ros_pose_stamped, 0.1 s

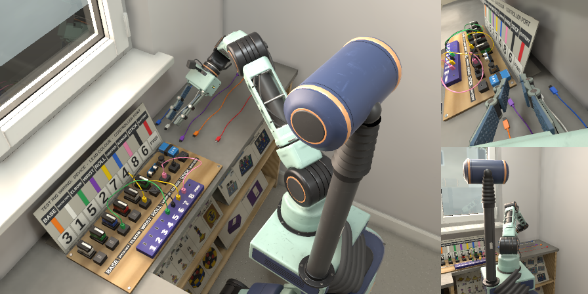R 568 -94 89, 15 81 -57, 99 -16 3, 26. Base. Camera -216 727 1187, 40 -54 -74, -81 -59 0
pose: {position: {x: 0.5678, y: -0.0936, z: 0.0890}, orientation: {x: -0.668, y: -0.580, z: -0.363, w: 0.292}}
gripper: {position: 0.0260}
base: {forward: 0.0000, left: 0.0000, turn_left: 0.000}

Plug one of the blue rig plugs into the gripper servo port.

pose: {position: {x: 0.5966, y: -0.1096, z: 0.0588}, orientation: {x: -0.657, y: -0.559, z: -0.389, w: 0.322}}
base: {forward: 0.0000, left: -0.0001, turn_left: 0.000}
